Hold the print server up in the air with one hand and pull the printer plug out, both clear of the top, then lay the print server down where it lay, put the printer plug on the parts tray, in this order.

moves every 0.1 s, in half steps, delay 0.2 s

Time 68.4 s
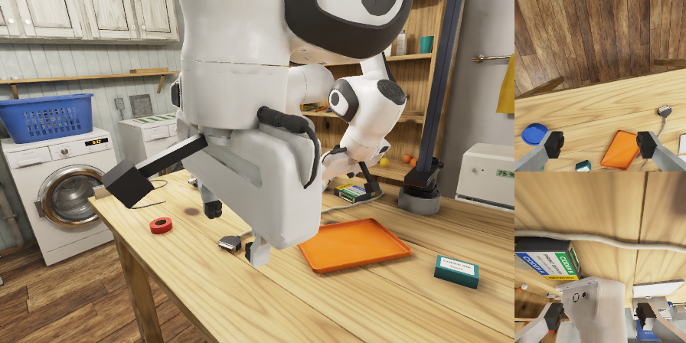C519 R550575439476586546411500454080e533430472 L488538316488599502445492583080e606454341

R501500502 L503500501500500500460
R504502507e511500509 L511498503500498500460
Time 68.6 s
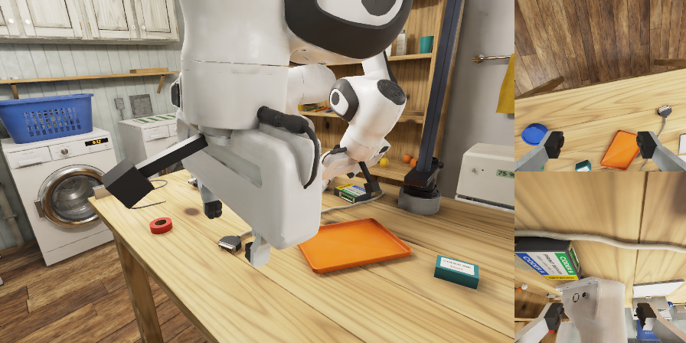C519 R550575439476586546411500454080e535430473 L488538316488599502445492583080e606454341

R507504510 L520496504501498502460
R508504512 L525494505501498502460
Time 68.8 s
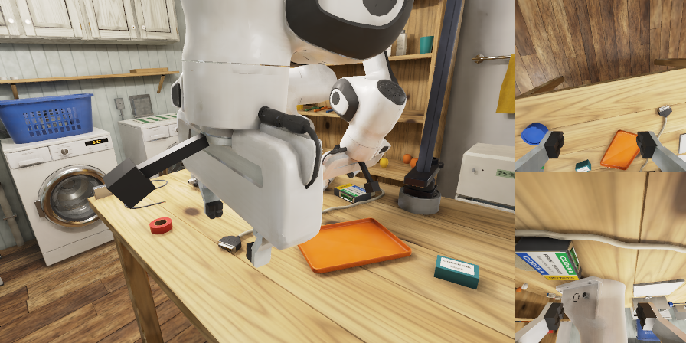C519 R550575440476586546411500454080e536430474 L489538316488599502445492583078e606453341

R511502513499498498500e523502526 L525494505501498502463
R511502513e545506542 L523494507503498501500
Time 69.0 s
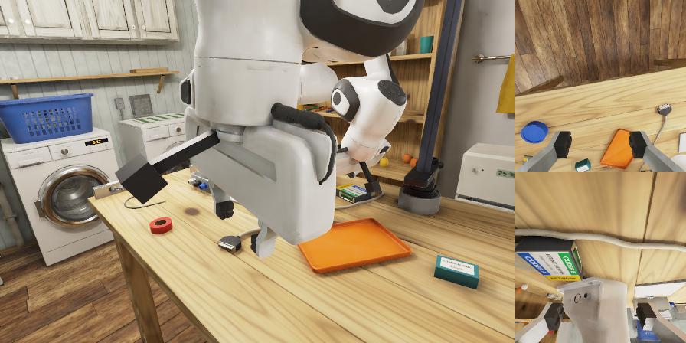C519 R551576441476586546411500454080e537430474 L492538316487599502444491582049e609450342

R509504516e561512552 L527494506503498501500
R513506521498500501500e572520567 L536494507501496502500
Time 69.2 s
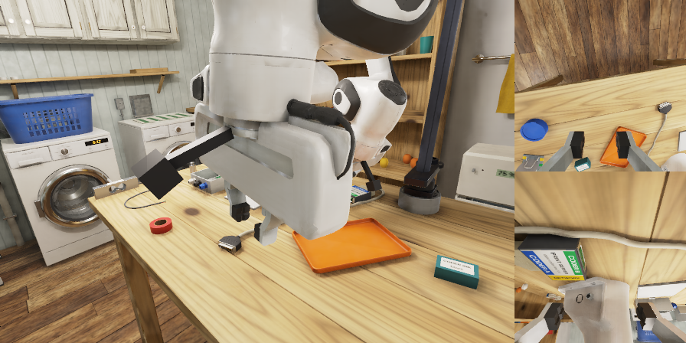C519 R553576443476586545412500453080e542431478 L494537317486599503444490582026e611448342

R514508523e564524570 L539490511501496504500
R512508525e549524560 L541490510503496503500
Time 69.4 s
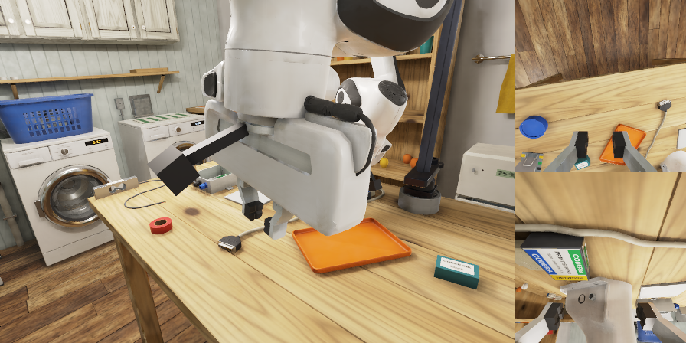C519 R554577446476586545412500453080e549433485 L499536318485599503442489581026e614446343

R514508525e535522556 L545492509503496501500
R522512535e531528566 L563488513503494503500
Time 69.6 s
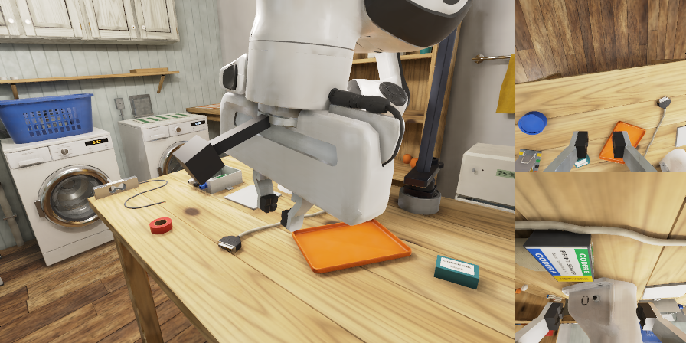C519 R556578449476586545412500453080e555436492 L504535319484599504441487580026e619443344

R530518547499500498500e525532572 L584482519504492505500
R524526543e521520533 L597478521504490507500
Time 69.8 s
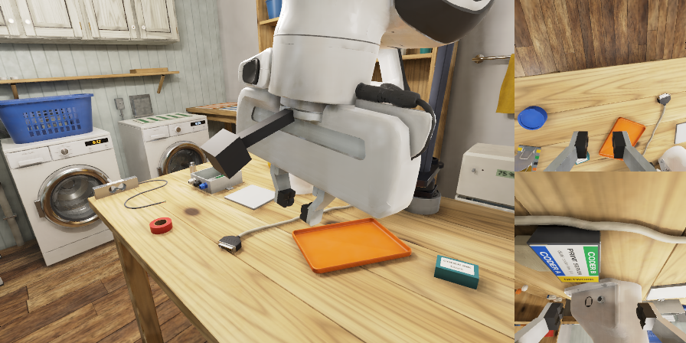C519 R557579452476586545412500453080e558439498 L509534321483598505440486579026e624439346

R515534529e521504481 L600480523504490507500
R507534515 L599480521504490505500
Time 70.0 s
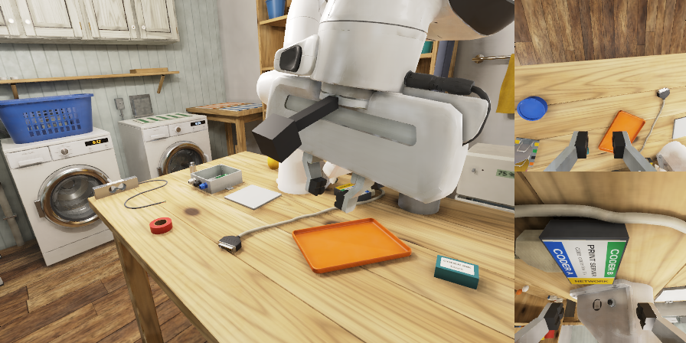C519 R561583457476586544412500453080e561441503 L523531324478598505437482575026e634434350

R502528506 L597480521504492505500
R501522502 L588482520503492503500
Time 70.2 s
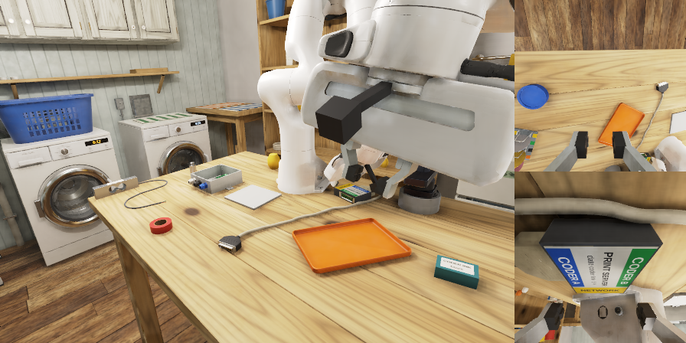C519 R561586459476586545412500453080e564442498 L531530326476597506435480573026e645431354

R501520502 L573486517503492503500
R500512500 L545492511
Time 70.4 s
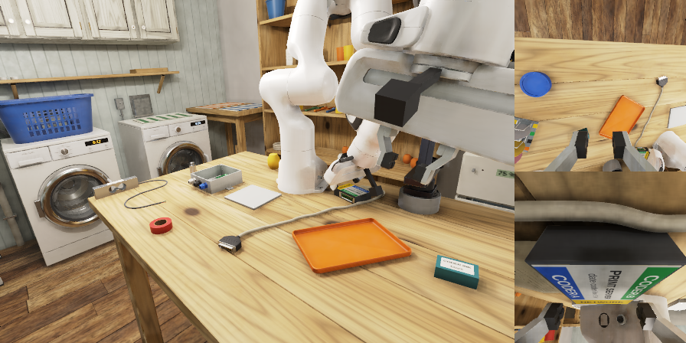C519 R561589459476586545412500453080e568443497 L541528328474596506433477571026e655430359

R500504500
hold
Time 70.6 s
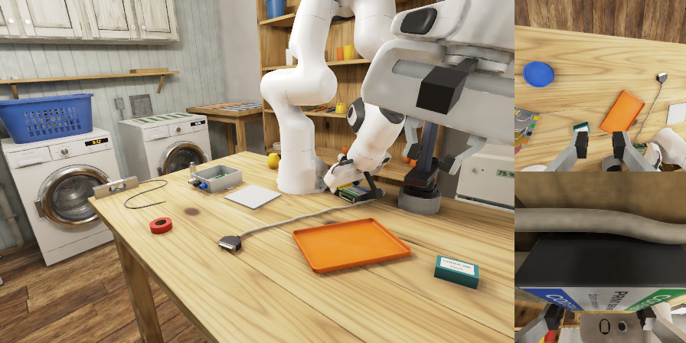C519 R561590459476586544412500453080e570445497 L547527329472596506432476569026e662430361

hold
hold
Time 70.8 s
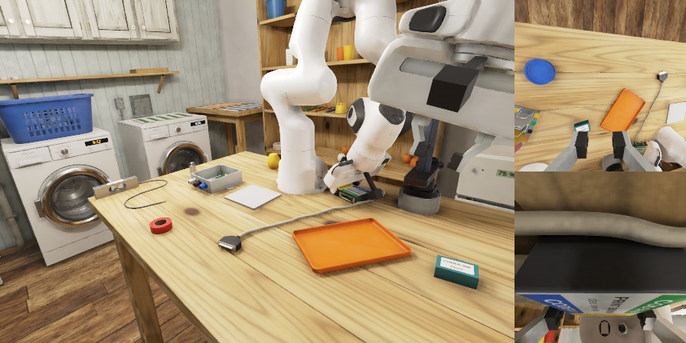C519 R561590459477587544412500453080e570445497 L546527329473596506432476570026e662430361

L500500500
R497500499500500500496
R495500497
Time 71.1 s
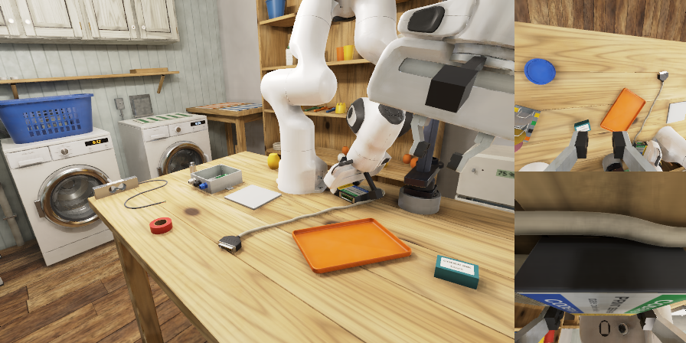C519 R561590459477587544412500453080e570444497 L546527329473596506432476570026e661430361

R495500497
hold
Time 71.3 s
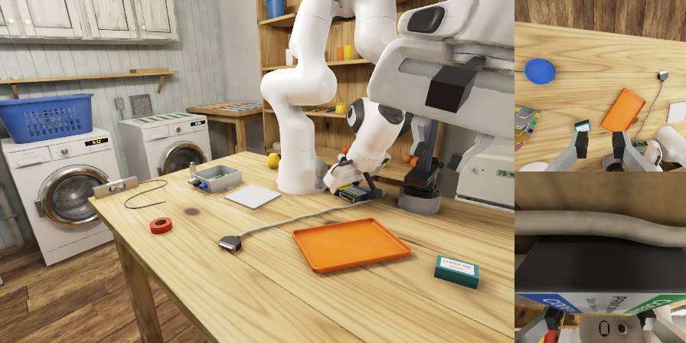C519 R561590459477587544412500453076e570445497 L546527329473596506432476570026e661430361

hold
R500500500500500500460
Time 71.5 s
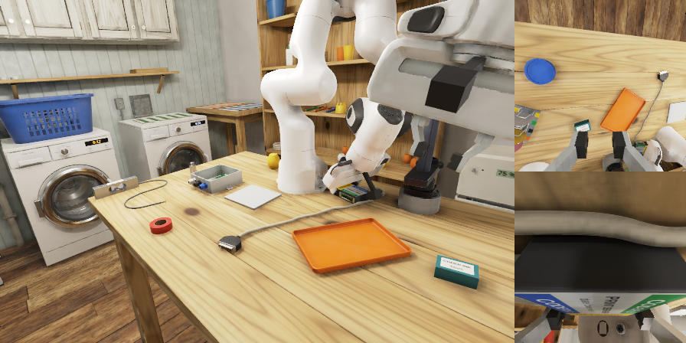C519 R560590459477587544412500453076e570445496 L546527329473596506432476570026e661430361

R500500500500500500460
R500500500500500500490
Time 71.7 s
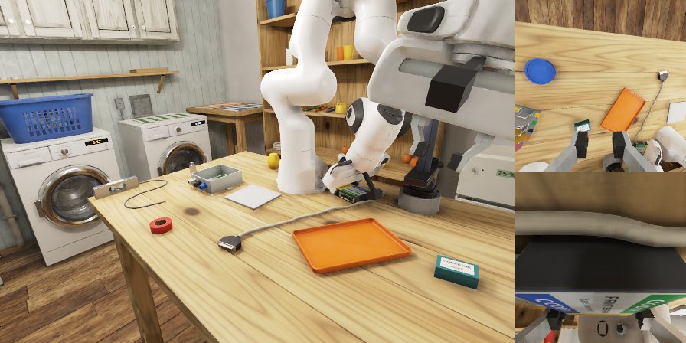C519 R560590459477587544412500453065e570445496 L546527329473596506432476570026e661430361

R500500500500500500490
R500500500500500500490
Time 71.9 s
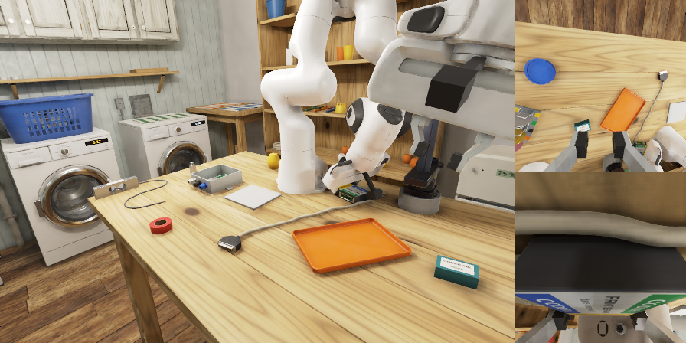C519 R560590459477586544412500453065e570445496 L546527329473596506432476570026e661430361

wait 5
R496488495497502499500
R491474486497504499500
R481468466496506501500
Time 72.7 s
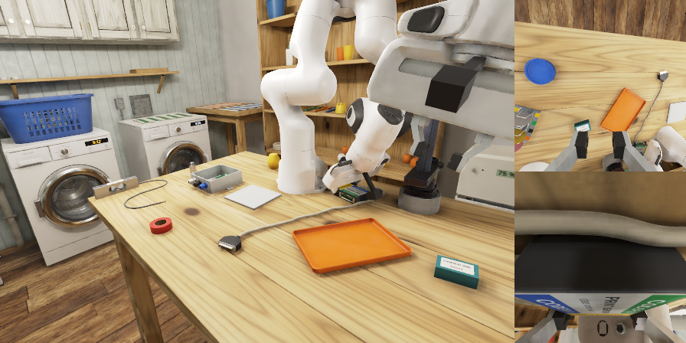C519 R560590458477587544412500453065e569443496 L546527329473596506432476570026e661430361

R470466447496510501500e496504520 L503498501
R465460429496514493500e510510518 L510492512503496503500
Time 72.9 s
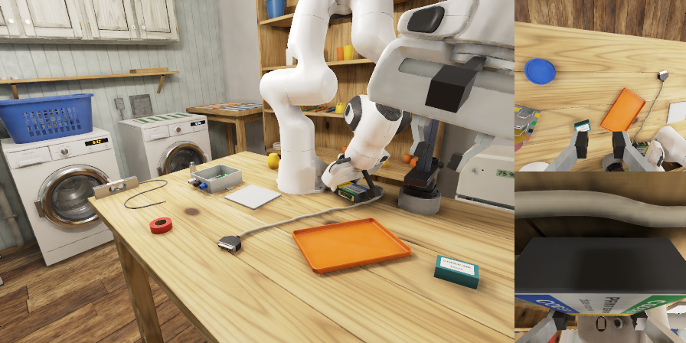C519 R559587456478587544411500455065e565441496 L546527329473596506432476570026e661430361

R467454416496518487500e511506494 L519486526506494506500
R474452414500520481500e509496468 L526484536507492508500
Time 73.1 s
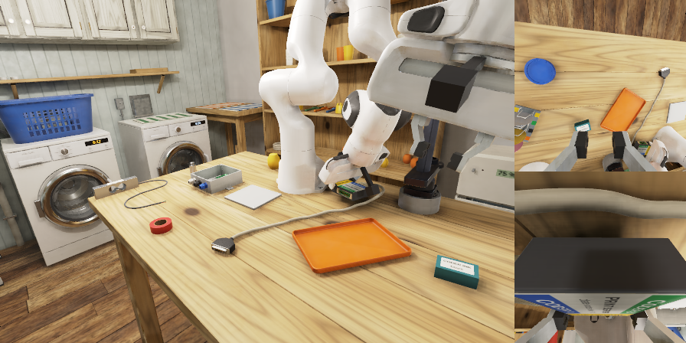C519 R555583449481588543409500459065e565442498 L547526330473596507432476569026e663430362

R479450416501520477500e502490453 L532480540507490510500
R481446426500522475500e494488460 L534478542509490510500
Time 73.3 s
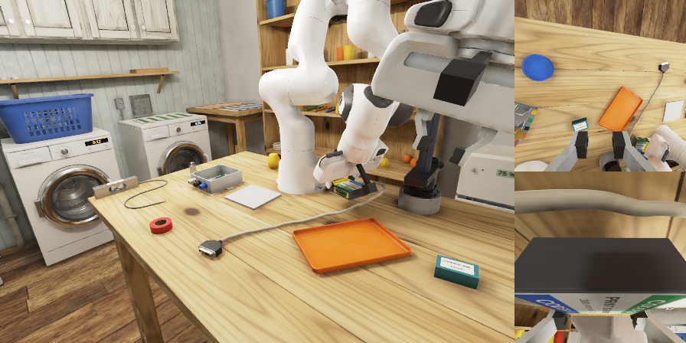C519 R551576438493590544406508467065e566442495 L550524334469595509430471566026e669430364

R485442440500522473500e489490472 L533478544509490510500
R487440452502522472500e488490481 L531480545509490510500
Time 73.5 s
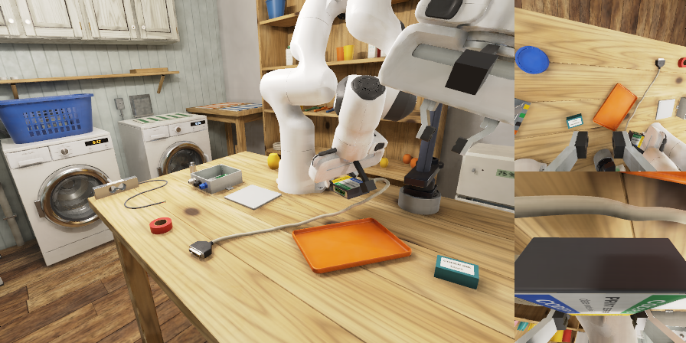C519 R549570429506590544405518475065e565440490 L554522339464593510429466562026e676431366

R489440459502522472500e486490483 L531480545509490510500
R491440465502522472500e485490486 L530482547509490510500
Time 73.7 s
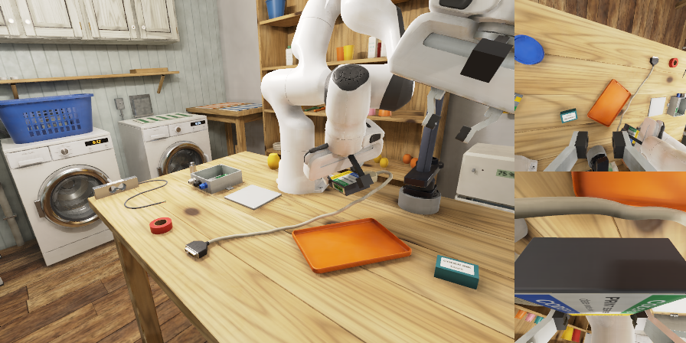C519 R548564424519588543406528483065e564439488 L557519344460591512428461557026e684433368

R490440470503522472500e482490485 L527482550509492510500
R490438470503522470500e482490483 L523484551509492510500
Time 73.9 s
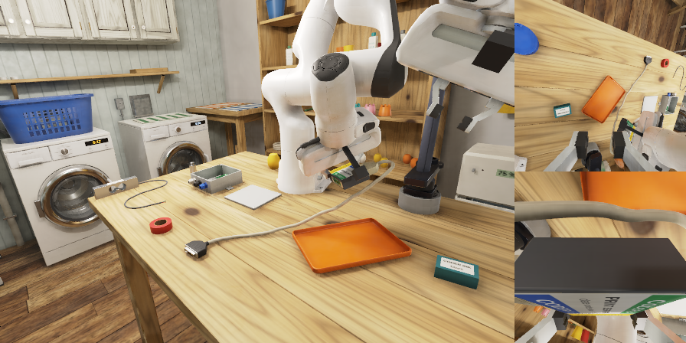C519 R547559421529586542407536489065e563438487 L560518347457589513428457554026e691436369

R490438470501522470500 L521484552507490510500
R490438470502522472500 L517486553507490510500
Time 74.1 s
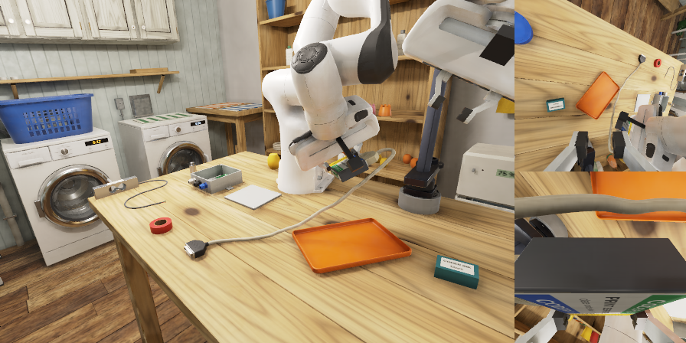C519 R545550417545581539413549499065e561437485 L563515355452586515428451549026e697439370

R492440469503522472500 L514488556509490510500
R491448473502518474500 L510490558509492510500
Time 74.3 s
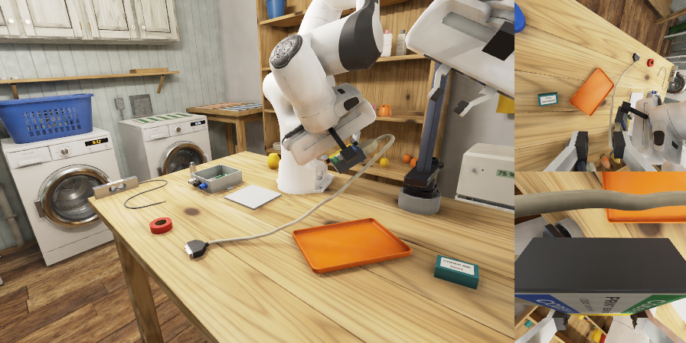C519 R545545414553577536417555505065e559436484 L565514359448584515428448545026e703443371

R493456479502514479500 L506492557507492510500
R496474489500508487500 L502496558507492508500
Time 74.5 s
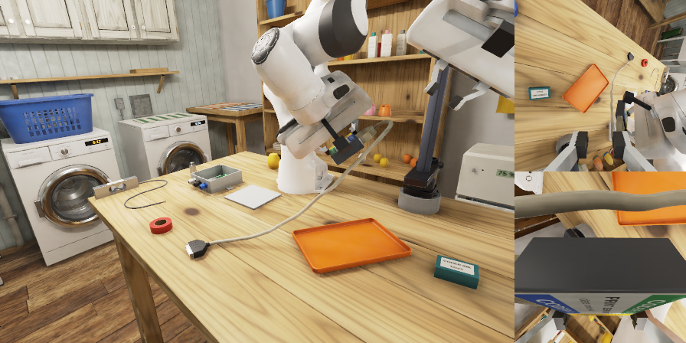C519 R544538411564570532424564512065e555435482 L566513365445582516428443540026e707445370

R499492496 L498498559507492508500
L494498559507492508500
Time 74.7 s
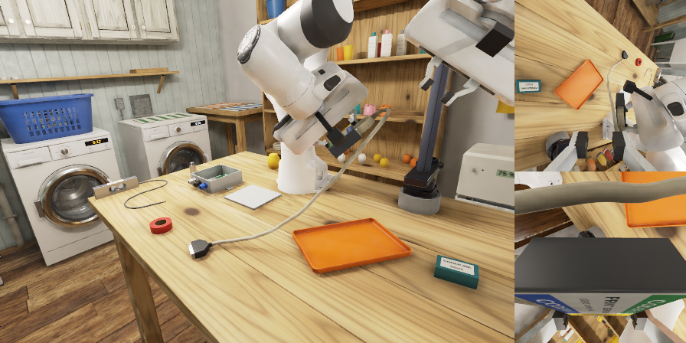C519 R543534409570565529429569516065e554434481 L567512373440579516429439535026e708446369

L494498559507494508500
L493500557507494508500
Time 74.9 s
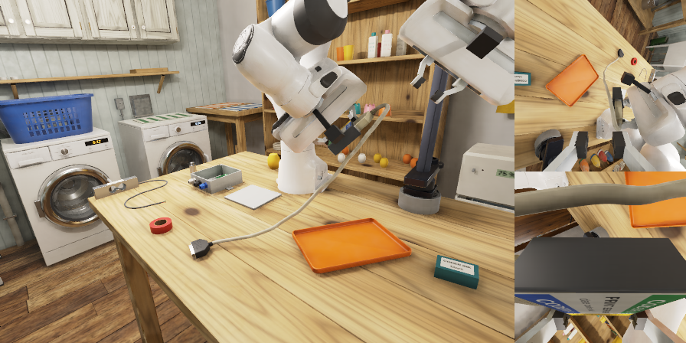C519 R543534409570565529430569516065e554434481 L567512378438577516430436532026e708445368

L495500556507494508500
L495500550506494506500
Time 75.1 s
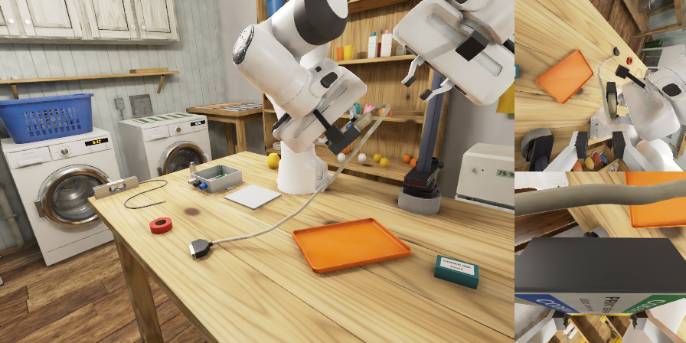C519 R543534409570565529429569516065e554434481 L566512386434574516431433527026e706444368

L494498542504494507500
L497500522
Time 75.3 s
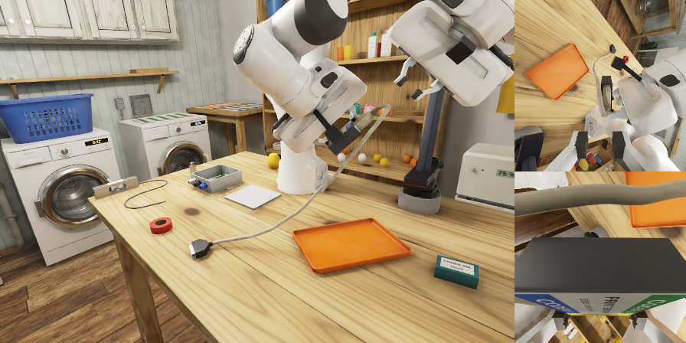C519 R543534409570565529429569516065e554434481 L565512391432572516432431525026e703442368

L500500506
L500500500
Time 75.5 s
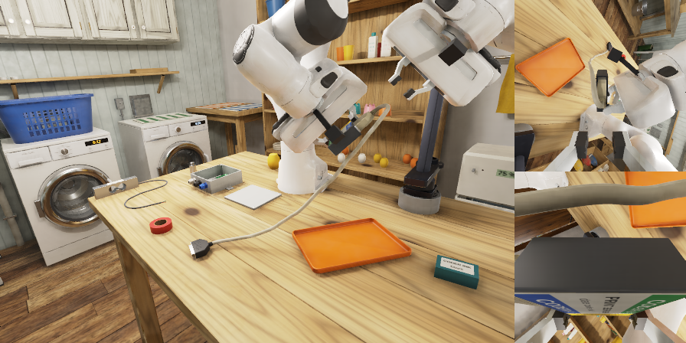C519 R543534409570565529429569516065e554434481 L565512395430570516433429522026e702442369

hold
hold
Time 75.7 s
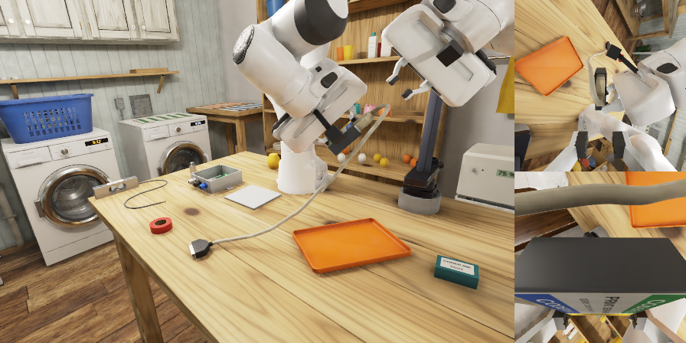C519 R543534409570565529429569516065e554434481 L565512395430570516433429522026e702442369

L484516503501502502500
L468532506
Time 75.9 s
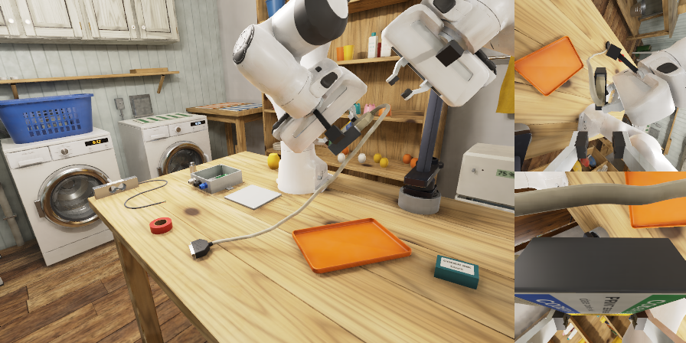C519 R543534409570565529429569516065e554434481 L565512395430570516433429522026e702442369

L461542508
L459538511501498502500
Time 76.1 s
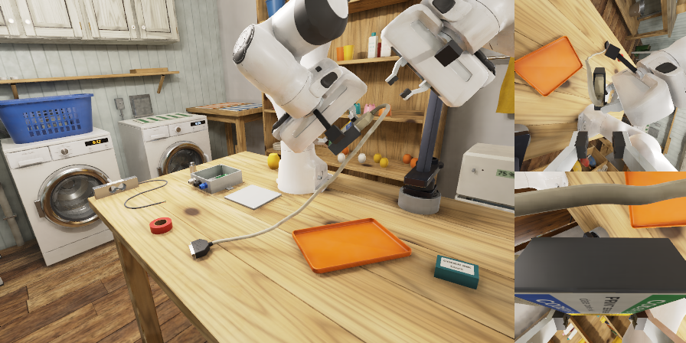C519 R543534409570565529429569516065e554434481 L561515396430569517434428523026e692436366

L466534507
L474530504
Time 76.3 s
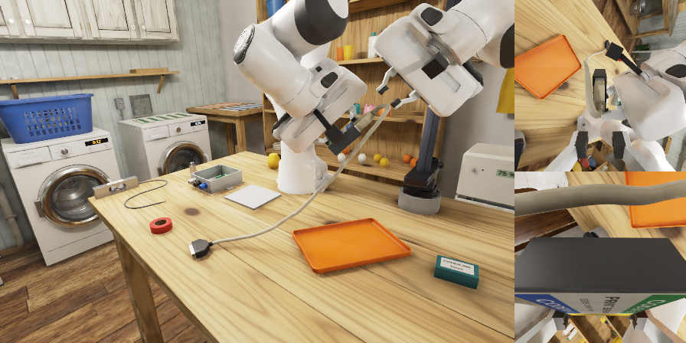C519 R543534409570565529429569516065e554434481 L558518397430569517434428523026e678432364

L478522505
L484516503
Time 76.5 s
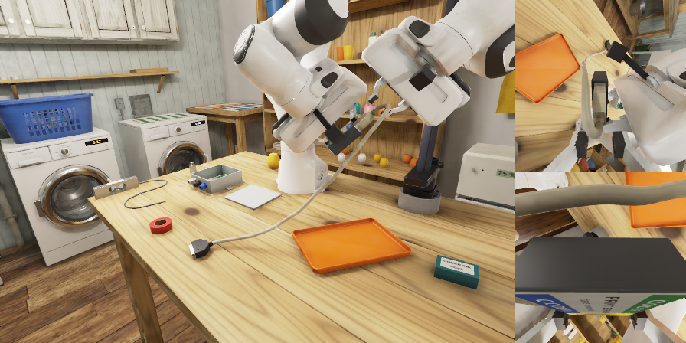C519 R543534409570565529429569516065e554434481 L554522397429569516434428522026e669430361

L492506502
hold
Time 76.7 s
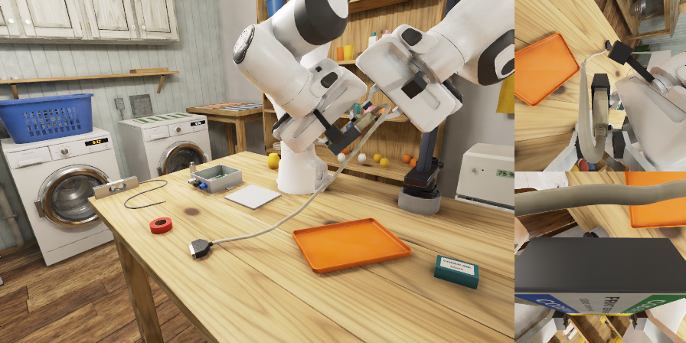C519 R543534409570565529429569516065e554434481 L552524398429569516434428522026e664430361

hold
L500500500500500500474
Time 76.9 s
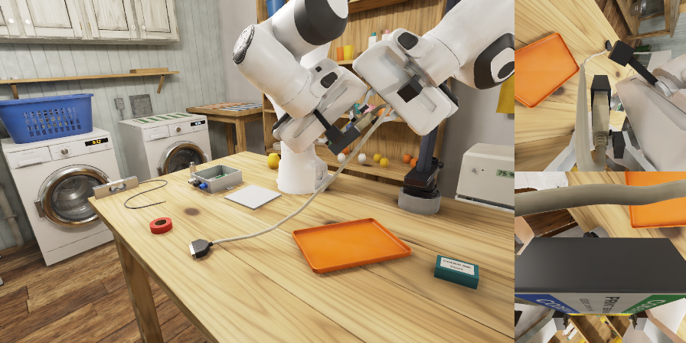C519 R543534409570565529429569516065e554434481 L552524398429569516435428522026e664430361

hold
hold
hold
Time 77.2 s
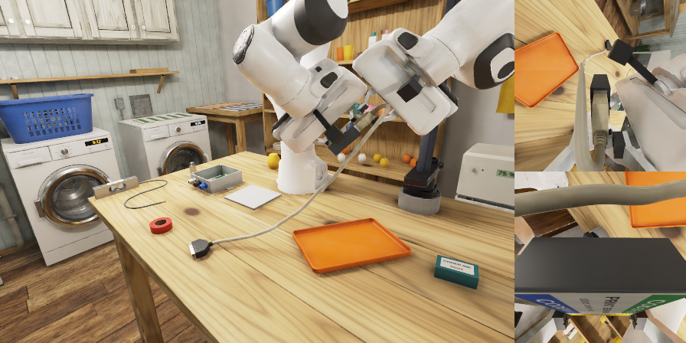C519 R543534409570565529429569516065e554434481 L552524398429569516435428522024e664430361

hold
hold
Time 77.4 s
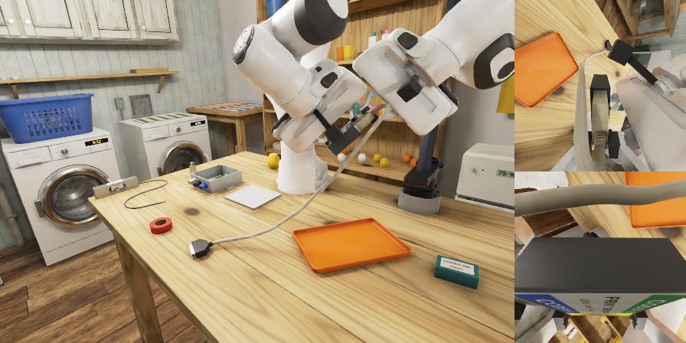C519 R543534409570565529429569516065e554434481 L552524398429569516435428522015e664430361

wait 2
L504494501498500501500
L511490503496498501500e518502511
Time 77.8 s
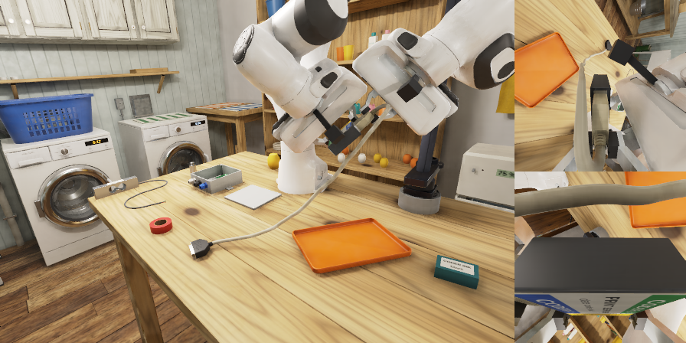C519 R543534409570565529430569516065e554434481 L552524398429569516434428522015e664430361

L514488504e522502516
L514486504498498501500
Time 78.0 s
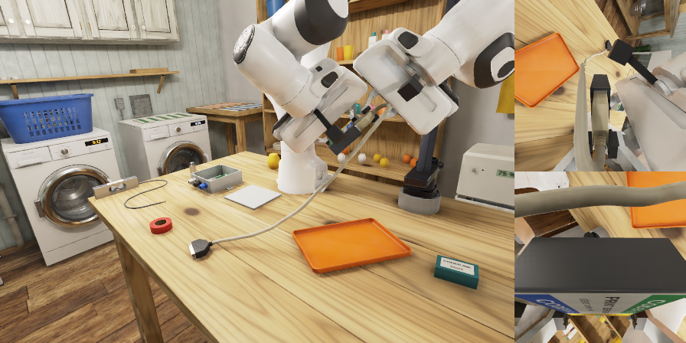C519 R544534409570565529430570514065e554434482 L553524398429569514434428522015e665430362

L516486503498498501500
L516484505499498503500
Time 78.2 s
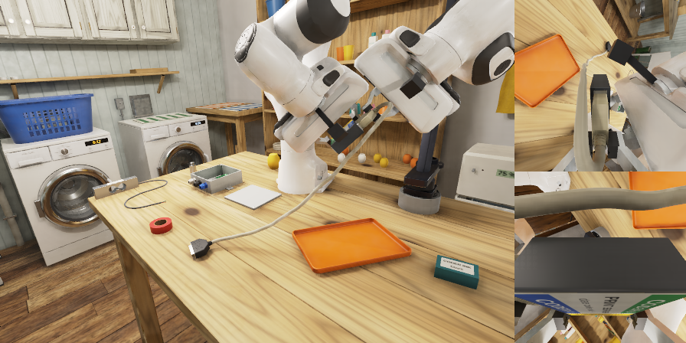C519 R544533409570565529430570513065e554434482 L553523398429569513434428522015e667430364

L518484505
L518482505499500503500
